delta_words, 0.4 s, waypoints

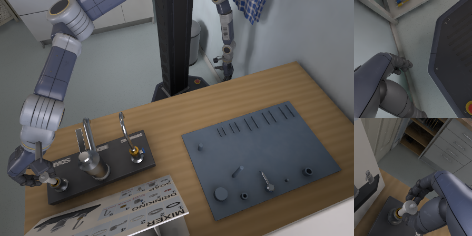R -369 561 138, 5 99 -13, -93 0 -38, 20, tips 15 28 124, 24 62 125, 6 63 125, -10 43 56, -22 41 51. L 295 1070 967, -28 87 40, -50 -49 72, 96, tips 15 12 123, 21 -106 124, 4 -106 125, -13 -107 122, -28 -104 102. Base. Camera 1505, 0 86 50, 100 0 0

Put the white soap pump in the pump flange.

R down 9 near 1 tipaway 0 close 15t502519495i498492498m500489495r500500500l501499501 B500500500
